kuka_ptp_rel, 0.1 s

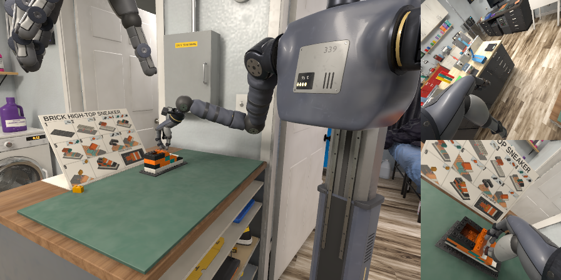R joints -33 30 53 114 24 -77 37, 251 -640 114, 0 0 -100, 44 -90 0, 10, tips 15 31 125, 24 57 126, 6 56 126, -10 40 66, -21 39 60. L joints 88 21 -65 91 54 -98 60, 606 53 398, 0 0 -100, -100 0 0, 96, tips 15 12 123, 21 -106 124, 4 -106 125, -13 -107 122, -28 -104 102. Torso joints 828. Base. Camera 651 352 371, -54 -82 -21, -84 54 2

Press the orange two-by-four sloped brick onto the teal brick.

R: PTP_REL {A1 0.15, A2 -0.51, A3 -0.63, A4 -0.73, A5 -0.55, A6 1.08, A7 -0.12}
R: GRIP(0.5)
R: SET_thumb({thumb_x 0.0, thumb_y 1.4, thumb_z 0.0})
R: SET_index({index_x 0.0, index_y -1.7, index_z 0.1})
R: SET_middle({middle_x 0.0, middle_y -1.9, middle_z 0.1})
L: PTP_REL {A1 0.02, A2 -0.13, A3 -0.04, A4 -0.17, A5 -0.03, A6 0.02, A7 -0.03}
